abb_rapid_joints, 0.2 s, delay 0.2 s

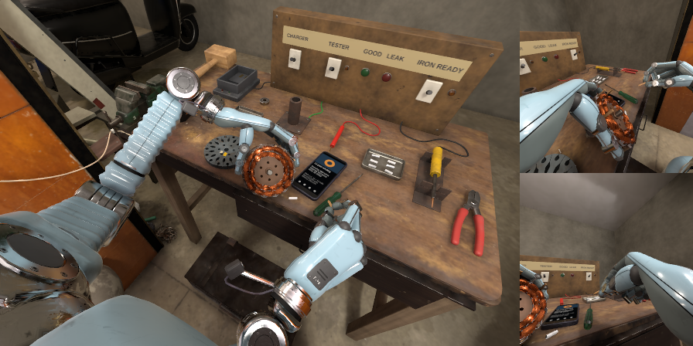R joints 14 10 -68 116 -91 -85 109, 429 33 839, 82 27 -50, 56 -53 64, 0, tips 18 81 126, 19 97 127, 6 71 80, -10 64 58, -22 63 51. L joints 26 43 12 96 94 -92 -15, 484 207 824, -44 -37 -82, -67 74 3, 108, tips 16 -21 126, 25 -155 127, 7 -150 128, -11 -147 122, -27 -149 106. Torso joints 272. Camera 155 39 1224, 56 32 -76, 50 -87 0
T_ROB_R: MoveAbsJ [14.1,10.1,-68.3,115.9,-90.7,-84.8,109.4], vmax, fine, tool0;
T_ROB_R: g_MoveTo 0.0;
T_ROB_R: Set_thumb [17.8,81.4,125.8];
T_ROB_R: Set_index [18.6,96.5,127.1];
T_ROB_R: Set_middle [6.5,71.1,80.1];
T_ROB_R: Set_ring [-9.6,64.5,57.7];
T_ROB_R: Set_little [-22.2,62.9,50.9];
T_ROB_L: MoveAbsJ [26.5,42.8,11.6,95.6,93.9,-91.8,-15.0], vmax, fine, tool0;
T_ROB_L: g_MoveTo 108.0;
T_ROB_L: Set_thumb [15.6,-21.1,126.0];
T_ROB_L: Set_index [24.8,-155.1,126.7];
T_ROB_L: Set_middle [6.5,-150.2,128.1];
T_ROB_L: Set_ring [-11.3,-146.9,122.0];
T_ROB_L: Set_little [-27.3,-149.2,105.9];
Set_torso [272.4];

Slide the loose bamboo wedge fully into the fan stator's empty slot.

T_ROB_R: MoveAbsJ [17.4,13.1,-69.3,120.8,-82.9,-76.3,93.9], vmax, fine, tool0;
T_ROB_R: Set_thumb [16.2,90.8,122.6];
T_ROB_R: Set_index [19.5,86.2,123.4];
T_ROB_R: Set_middle [7.2,69.8,76.4];
T_ROB_R: Set_ring [-9.8,64.8,57.6];
T_ROB_R: Set_little [-21.1,62.0,51.5];
T_ROB_L: MoveAbsJ [26.5,42.8,11.5,95.6,93.7,-91.8,-15.0], vmax, fine, tool0;
T_ROB_L: g_MoveTo 100.4;
T_ROB_L: Set_thumb [15.6,-34.8,129.1];
T_ROB_L: Set_index [23.0,-134.3,131.8];
T_ROB_L: Set_middle [6.6,-138.4,129.9];
T_ROB_L: Set_ring [-11.4,-146.6,122.1];
T_ROB_L: Set_little [-27.2,-149.6,106.2];
